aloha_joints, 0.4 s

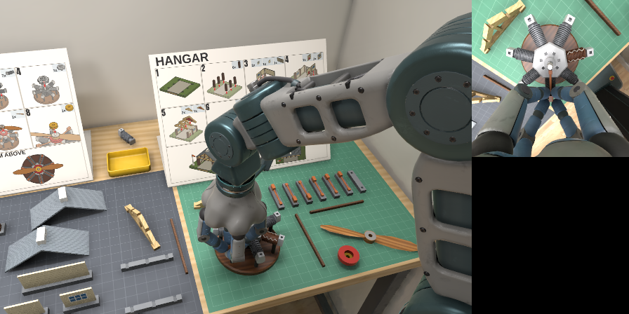R joints 21 -65 17 119 0 44 -141, 457 171 84, 0 0 -100, -100 -8 0, 11, tips 0 -14 158, 15 0 158, 0 16 157, -15 0 157. Torso joints 574. Base. Camera 48 234 688, 72 -11 -68, -10 -99 5
[0.372, -1.136, 0.294, 2.078, 0.002, 0.773, -2.459, 0.07, 0.000, -0.014, 0.158, 0.015, 0.000, 0.158, 0.000, 0.016, 0.157, -0.015, 0.000, 0.157, 0.574, 0.000, 0.000, 0.000]

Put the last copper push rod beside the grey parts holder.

[0.364, -1.139, 0.247, 2.068, 0.002, 0.830, -2.448, 0.00, 0.000, -0.010, 0.157, 0.011, 0.000, 0.155, 0.000, 0.012, 0.155, -0.010, 0.000, 0.155, 0.574, 0.000, 0.000, 0.000]
